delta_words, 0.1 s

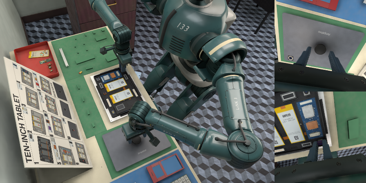R -32 805 674, 0 100 0, -44 0 90, 15. L 40 797 314, 0 100 0, -90 0 -43, 54. Base. Camera 1693, 4 83 55, 100 -5 0

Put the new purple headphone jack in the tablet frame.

R left 1 down 4 near 1 close 7 L right 0 B500500500
